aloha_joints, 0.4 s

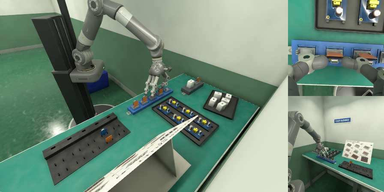R joints 18 29 -4 95 -22 52 111, 635 -256 72, 15 -20 -97, -76 -65 2, 24, tips 0 -27 159, 30 101 174, 0 20 160, -30 101 174. Torso joints 619. Base. Camera 530 -987 564, 0 80 -61, 100 0 0
[0.307, 0.501, -0.067, 1.658, -0.386, 0.900, 1.931, 0.16, 0.000, -0.027, 0.159, 0.030, 0.101, 0.174, 0.000, 0.020, 0.160, -0.030, 0.101, 0.174, 0.619, 0.000, 0.000, 0.000]

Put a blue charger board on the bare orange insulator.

[0.307, 0.500, -0.067, 1.657, -0.386, 0.903, 1.929, 0.19, 0.000, -0.030, 0.159, 0.030, 0.102, 0.173, 0.000, 0.023, 0.161, -0.030, 0.101, 0.174, 0.619, 0.000, 0.000, 0.000]
